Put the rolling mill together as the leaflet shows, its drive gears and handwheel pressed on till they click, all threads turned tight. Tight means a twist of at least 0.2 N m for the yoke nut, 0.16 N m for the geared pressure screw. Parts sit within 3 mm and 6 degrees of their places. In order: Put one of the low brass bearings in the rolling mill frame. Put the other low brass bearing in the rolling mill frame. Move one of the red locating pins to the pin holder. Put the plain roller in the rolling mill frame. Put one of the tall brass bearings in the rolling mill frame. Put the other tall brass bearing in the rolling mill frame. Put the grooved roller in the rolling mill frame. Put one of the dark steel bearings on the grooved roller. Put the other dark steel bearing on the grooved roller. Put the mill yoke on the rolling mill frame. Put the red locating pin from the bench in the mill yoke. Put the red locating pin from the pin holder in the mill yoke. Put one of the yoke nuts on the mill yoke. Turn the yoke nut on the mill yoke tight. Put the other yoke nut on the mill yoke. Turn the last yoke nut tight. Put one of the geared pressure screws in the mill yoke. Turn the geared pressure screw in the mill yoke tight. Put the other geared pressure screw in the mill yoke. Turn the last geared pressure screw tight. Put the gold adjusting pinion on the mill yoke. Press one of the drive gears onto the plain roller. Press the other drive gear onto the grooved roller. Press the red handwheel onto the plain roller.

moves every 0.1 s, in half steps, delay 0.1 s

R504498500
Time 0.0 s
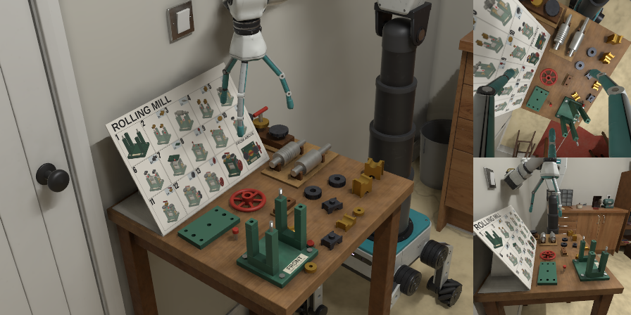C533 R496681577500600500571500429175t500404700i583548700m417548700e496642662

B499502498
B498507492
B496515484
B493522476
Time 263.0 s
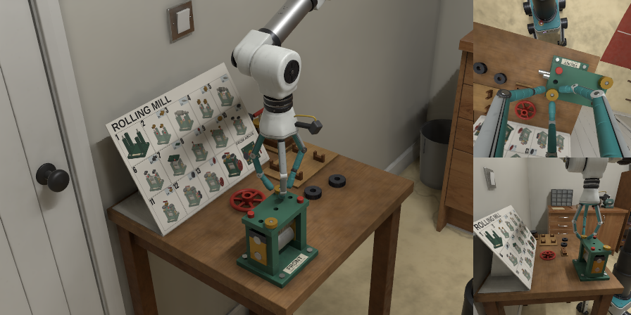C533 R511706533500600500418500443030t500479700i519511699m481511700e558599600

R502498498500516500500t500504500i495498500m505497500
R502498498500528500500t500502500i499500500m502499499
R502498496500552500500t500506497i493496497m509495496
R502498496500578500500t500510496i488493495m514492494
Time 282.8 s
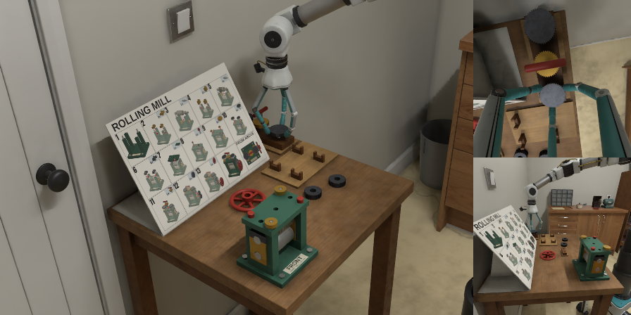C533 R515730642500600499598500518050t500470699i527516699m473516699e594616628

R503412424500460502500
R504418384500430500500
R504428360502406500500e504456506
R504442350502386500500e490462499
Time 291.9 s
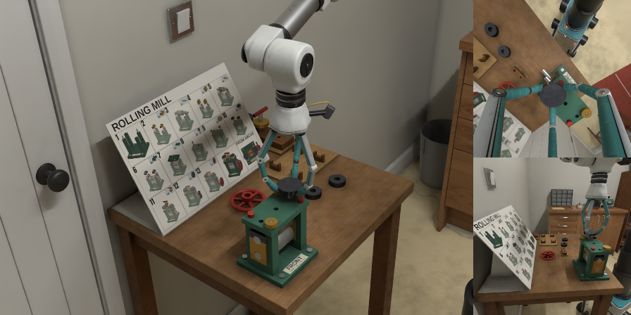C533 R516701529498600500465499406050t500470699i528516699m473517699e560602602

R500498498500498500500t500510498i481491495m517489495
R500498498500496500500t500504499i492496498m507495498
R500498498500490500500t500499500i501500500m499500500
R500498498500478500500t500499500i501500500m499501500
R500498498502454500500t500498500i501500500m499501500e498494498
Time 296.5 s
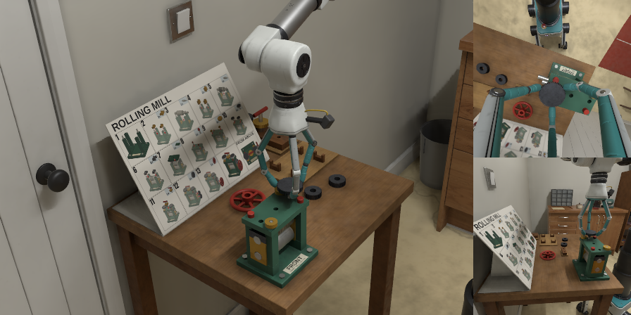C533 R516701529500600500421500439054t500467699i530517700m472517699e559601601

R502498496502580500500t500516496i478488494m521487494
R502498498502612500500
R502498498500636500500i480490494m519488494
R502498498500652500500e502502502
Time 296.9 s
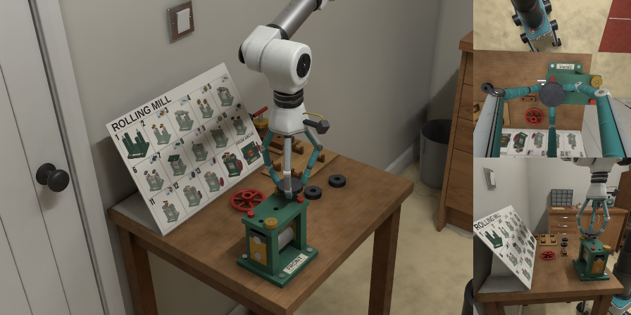C533 R516701528500600500402500479050t500469698i527515699m474516699e559601601

R500498498500658500500
R500498498500662500500
R500498498500664500500
R502498498500664500500e502500502
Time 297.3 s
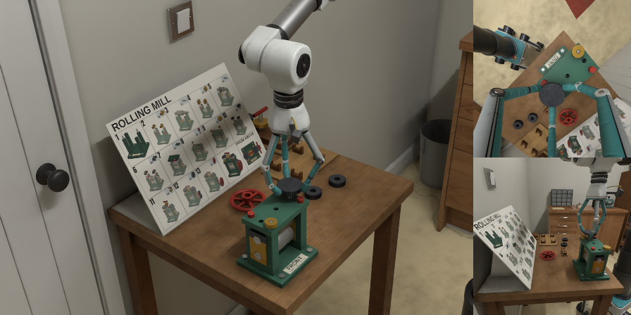C533 R516701528500600500419500559050t500469698i527515699m473516699e559602601

R500498498500664500500
R500498496502664500500
R500498498502664500500
R502498498500664500500e500498500
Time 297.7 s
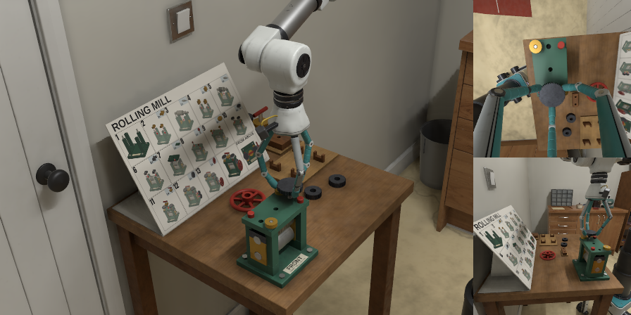C533 R516701528500600500494500600050t500469698i527515699m473516699e559602601

R502498498500664500500
R502498498500664500500
R502498498500664500500m519487494
R500498498500664500500
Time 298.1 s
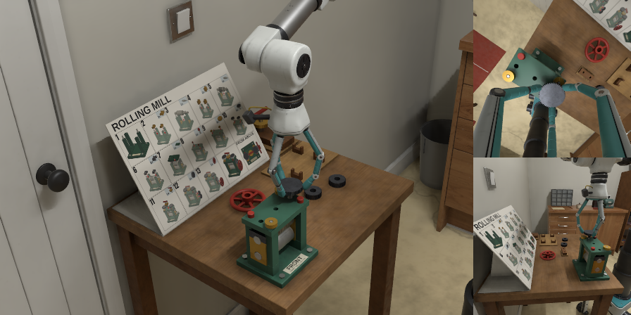C533 R516701528500600500573500568050t500469698i527515699m473515699e559601601

R500498496502664500500
R500498496502664500500
R500498496500664500500e500496500
R502498498500664500500
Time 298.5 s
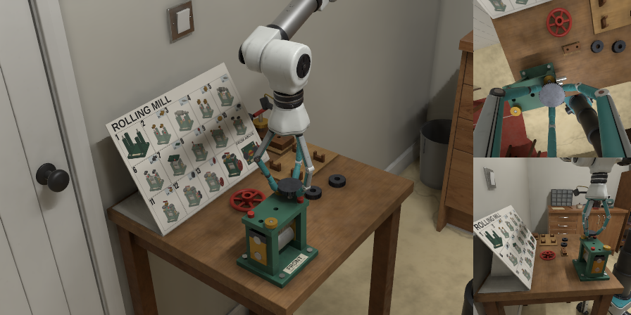C533 R516701528500600500599500487050t500469698i527515699m473515699e559602601

R502498498500664500500
R502498498500664500500
R500498498500664500500
R500498498500664500500
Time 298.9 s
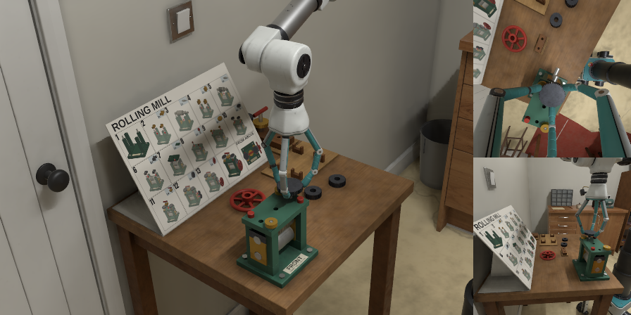C533 R516701528500600500553500415050t500469698i527515699m473515699e559602601

R500498498500658500500
R500498498500626500500e502500502
R500498498500588500500
R500498498502550500500
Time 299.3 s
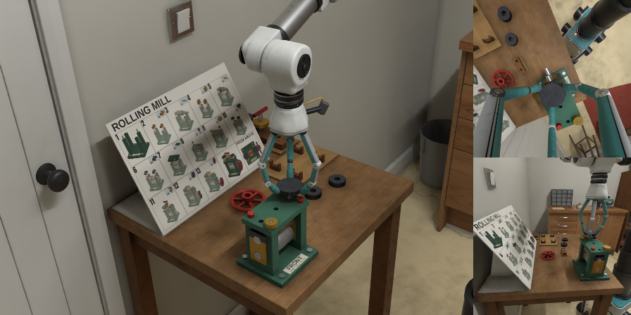C533 R516701528500600500484500401050t500469698i527515699m473515699e559602601

hold
hold
R500498498500504500500
hold
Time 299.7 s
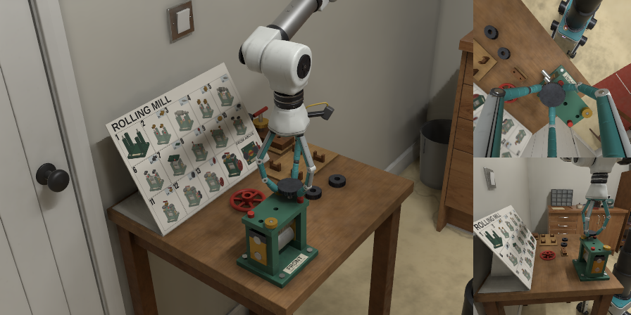C533 R516701528500600500463500407050t500469698i527515699m473515699e559602601

hold
R502498498500498500500t500511498i485493496m514489496
R502498498500494500500t500504499i495498499m505496499
R502498498500488500500t500499500i501500500m499500500
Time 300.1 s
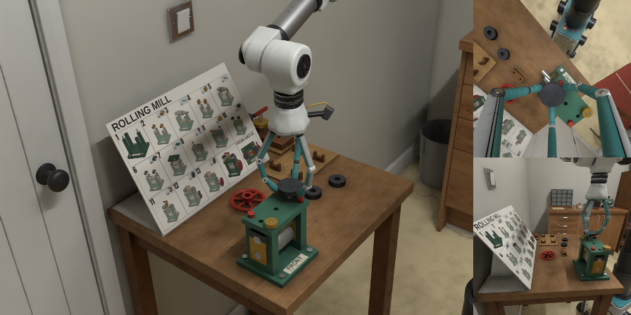C533 R516701528500600500463500407050t500469698i527516699m473515699e559602601

R502498498500478500500t500499500i501500500m499501500
R500498496500454500500t500498500i501500500m499501500
R502498496500428500500t500498500i502500500m499501500
R502498496500396500500t500496500i503501500m497502500
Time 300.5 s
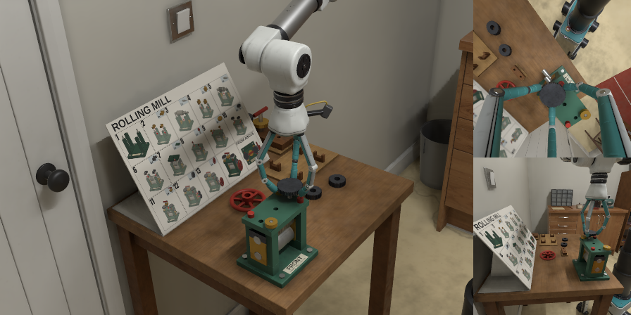C533 R516701529500600500477500403054t500467698i529517699m471517699e559602601

R502498496500374500500t500498500
R502498498500358500500t500498500i502502500m497502500
R502498498500352500500t500498501e500496500
R502498498502350500500i501501500
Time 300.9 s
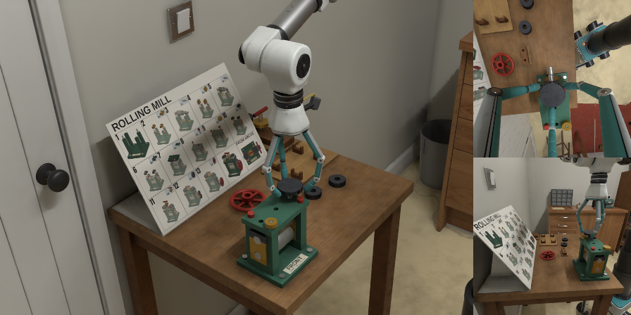C533 R516701528500600500542499409061t500464698i532518699m468519699e559602601

R502498496500348502500
R500498496500348502500m499500500
R500498498500348500500
R500498498500348500500
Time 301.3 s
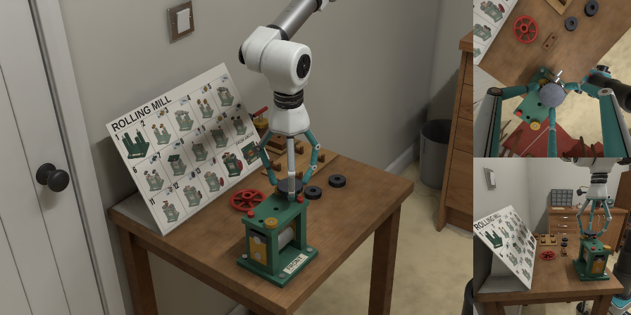C533 R516701528500600500591500459063t500462699i533519699m467519699e559602601

R502498496500348500500e500498500
R502498496500348500500
R502498496500348502500
R502498498500348502500
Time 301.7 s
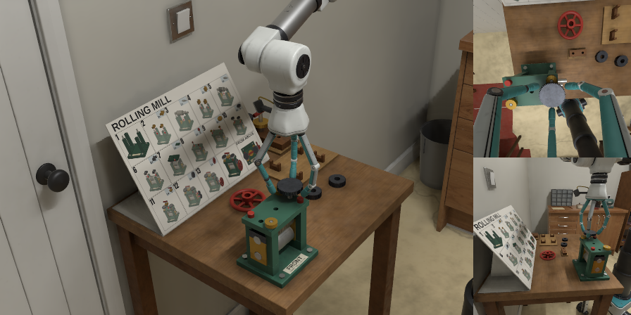C533 R516701528500600500592500539063t500462699i533519699m467519699e559602601

R500498498500348500500
R502498498500348500500e500498500
R500498498500348500500
R502498498500346500500
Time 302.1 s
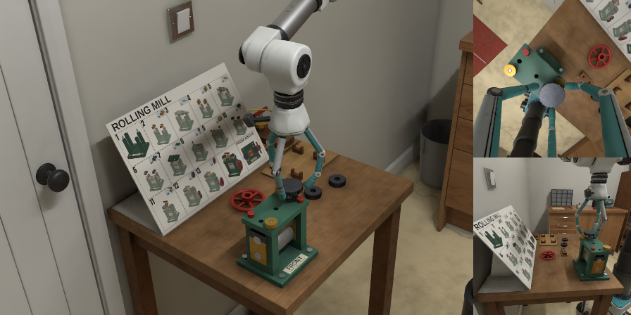C533 R516701529500600500525500597063t500462699i533519699m467519699e559601601

R502498498500346500500
R502498496500348500500
R502498496500348500500e502500502
R502498496500348500500
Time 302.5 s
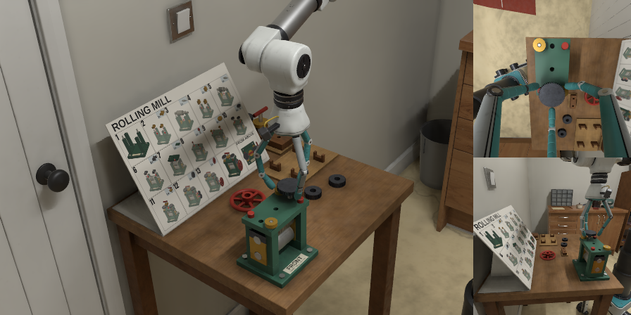C533 R516701529500600500455500589063t500462699i533519699m467519699e559602601

R500498498500348500500
R500498498500348500500
R500498498500348500500
R502498498500348500500e500496500
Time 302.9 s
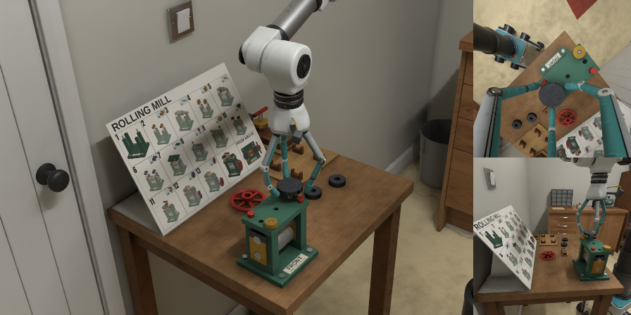C533 R516701528500600500404500528063t500462699i533519699m467519699e559602601

R502498496500352500500
R502496496500382500500
R502498496500416500500
R502498498500452500500
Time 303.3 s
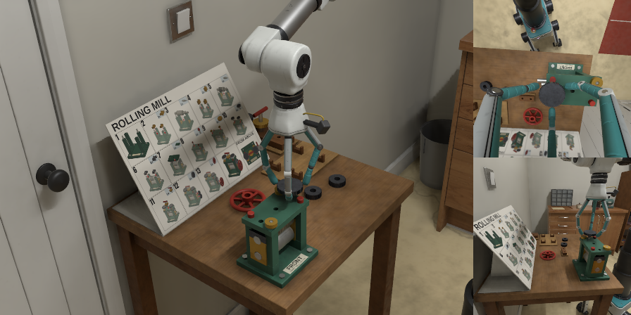C533 R516701528500600500415500448063t500462699i533519699m467519699e559601601

hold
hold
hold
hold
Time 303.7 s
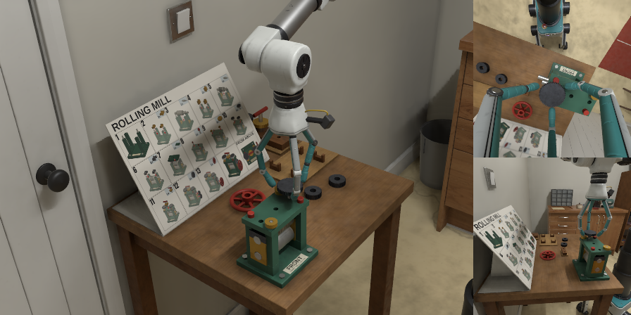C533 R516701529500600500424500435063t500462699i533519699m467519699e559601601

hold
Rt500505500i496498500m505498500
R500498496500502500500m508495500
R500498496500506500500t500505500i496498500m504498500
R500498496500508500500t500505500i496498500m504498500
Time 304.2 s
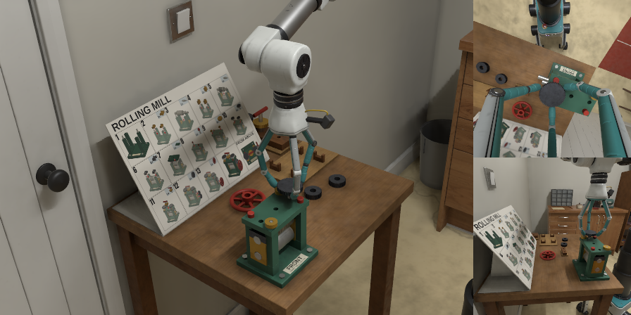C533 R516701528500600500423500436054t500467699i529517699m472516699e559601601

R502498496502516500500t500501500i496498500m499501500
R502498498502526500500t500501500i499499500m501499500
R502498498500552500500t500508498i491495498m509494498
R500498498500580500500t500515496i484491495m518489495
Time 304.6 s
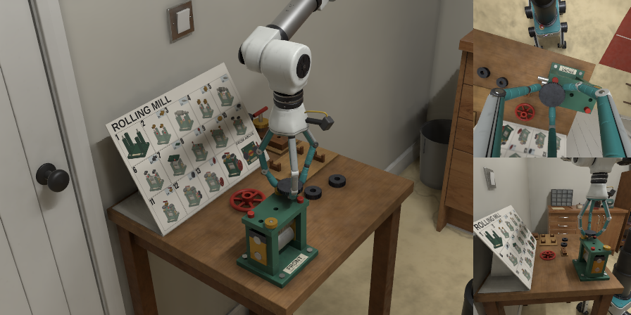C533 R516701528500600500415500447052t500468700i528515699m472516699e559601601

R500498498500612500500t500518495i478489493m522487493
R500498498500636500500i478490494e500498500
R500498496500652502500t500516496m520486494
R500498496502658502500
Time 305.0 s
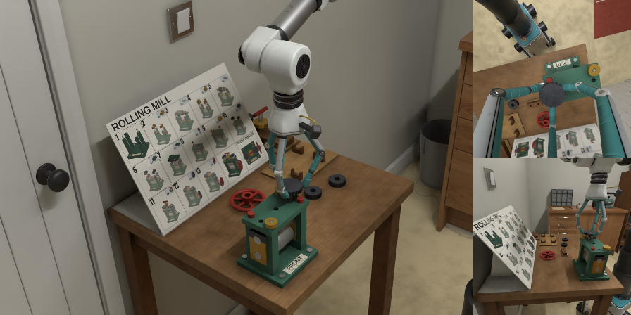C533 R516701528500600500400500510049t500469699i527515699m474516699e559601601

R500498498500662500500
R500498498500662500500
R500498498500664500500
R500498498500664500500e502500502
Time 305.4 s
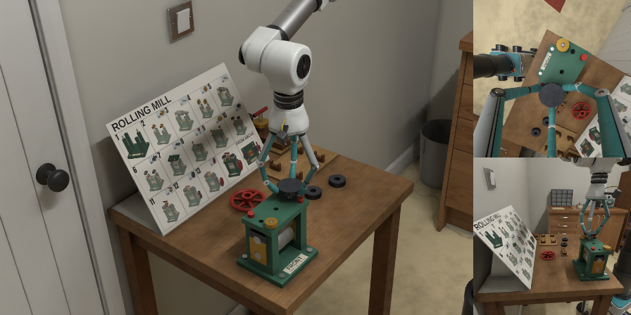C533 R516701528500600500443500582049t500469699i527515699m473515699e559602601

R500498498500664500500
R500498498500664500500
R502498498500664500500
R502498498500664500500e502502502
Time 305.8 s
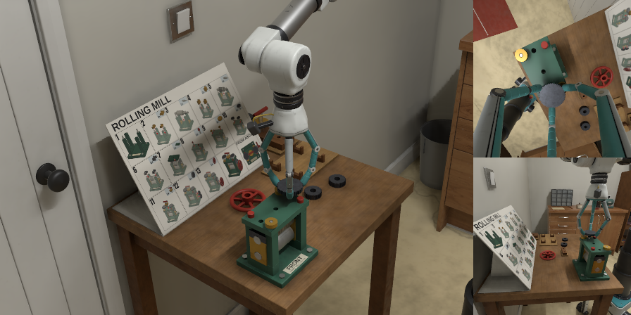C533 R516701528500600500516500599049t500469699i527515699m473515699e559602601

R502498498500664500500
R502498498502664500500
R502498498502664500500e500500500
R502498496500664500500
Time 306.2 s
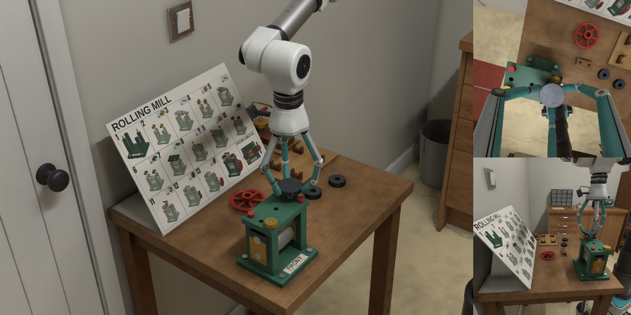C533 R516701529500600500587500550049t500469699i527515699m473515699e559602601

R502498498500664500500
R502498498500664500500e502502502
R502498496500662500500i479491494
R500498496500662500500
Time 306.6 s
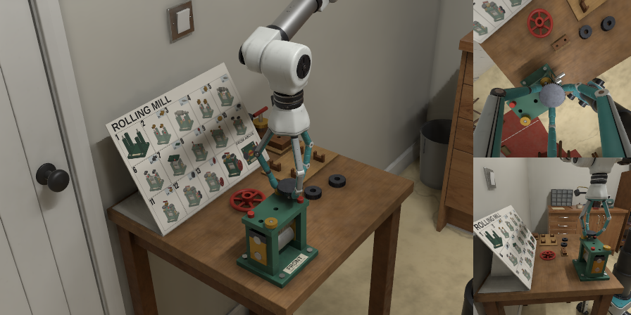C533 R516701529500600500589500455049t500469699i527516699m473516699e559602601

R500498496500664500500e500500500
R500498496500664500500
R500498496500664500500
R500498496500658500500
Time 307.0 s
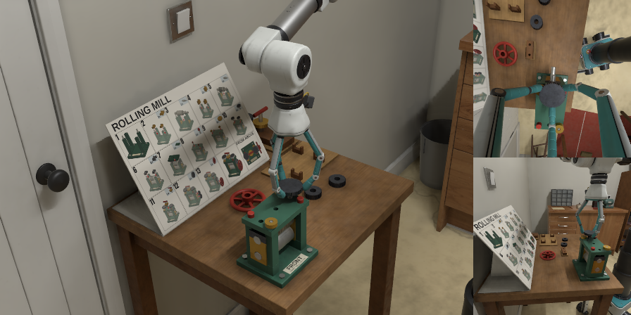C533 R516702529500600500533500406049t500469699i527516699m473516699e559602601

R500498496500626500500
R500498496500588500500
R500498496500550500500
hold
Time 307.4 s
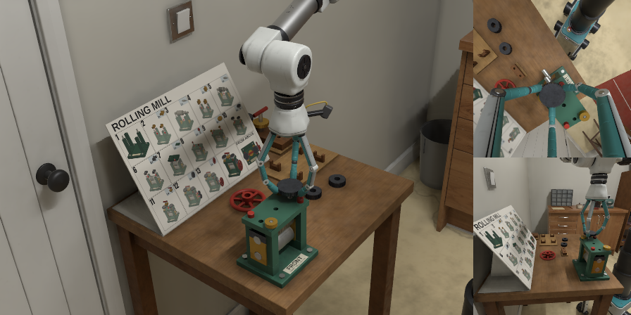C533 R516702529500600500469500405049t500469699i527516699m473516699e559603601

hold
hold
hold
hold
R500498498502498500500t500508498i489495497m511493497
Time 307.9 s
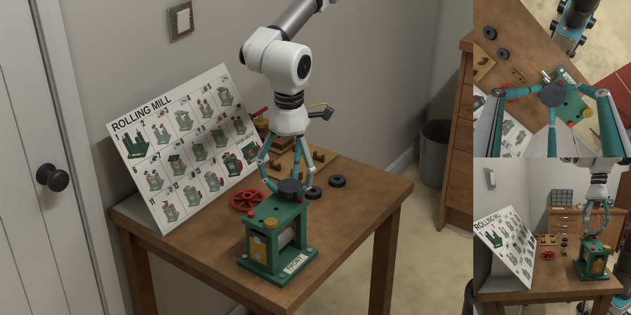C533 R516702528500600500462500407049t500469699i527516699m473515699e559603601

R500498498502494500500t500499500i500500501m500500501
R500498498500488500500i501500500m499500500
R500498498500478500500t500499500i501501500m499501500
R500498498500454500500t500499500i501501500m498501500e500494500
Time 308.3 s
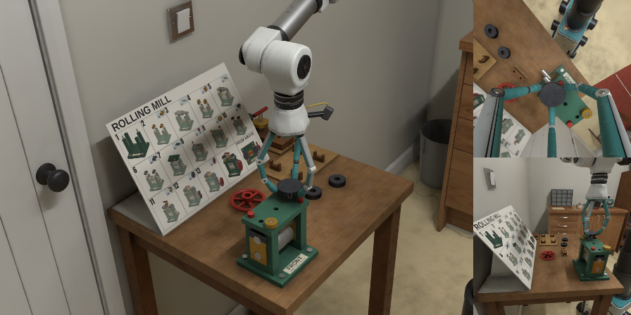C533 R516701529500600500466500406053t500467699i529517700m471516700e559603601

R502498496500428500500t500498500i501501500m498502500
R502498496500396500500t500495500i504502500m496503500
R502498496500374500500
R502498498500360500500t500497501
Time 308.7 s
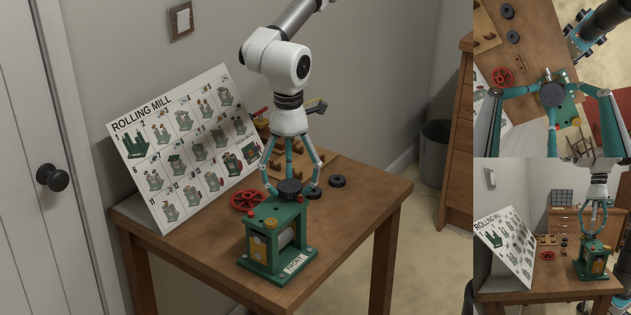C533 R516702528500600500505500400061t500463699i531519700m468518700e559602601

R500498498500354500500
R500498498500352500500e500496500
R500498498500350500500
R502498498500350502500
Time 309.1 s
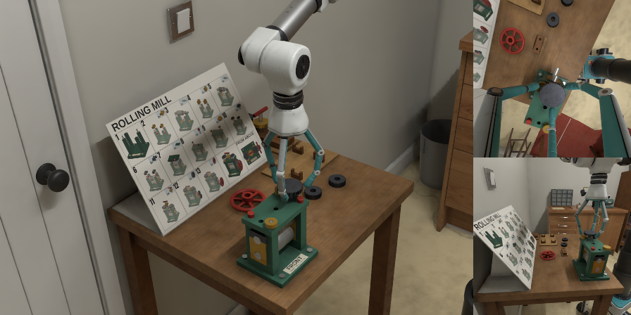C533 R516702529501600500580499440064t500462700i533519699m467519699e559602601

R502498496500350502500
R502498498500350502500
R502498496500350500500
R502498498500350500500e500494500
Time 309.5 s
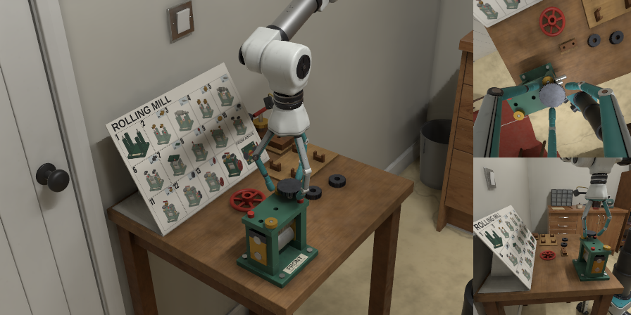C533 R516702529500600500600500507064t500462700i533519699m467519699e559602601

R502498496500350500500
R500496498500350502500
R502498496500350500500
R502498498500350500500
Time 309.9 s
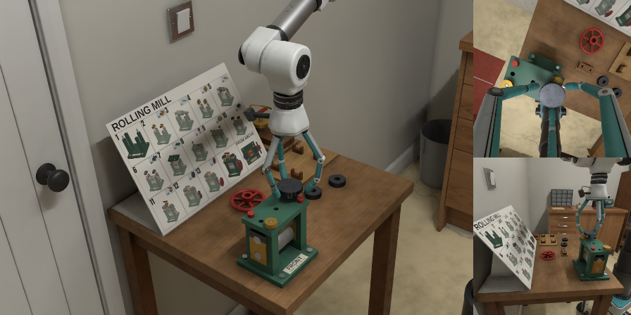C533 R516701528500600500556500583064t500462700i533519699m467519699e559601601

R502498498500350500500
R502498498500350500500
R502498498500356500500e500498500
R502498496500382500500
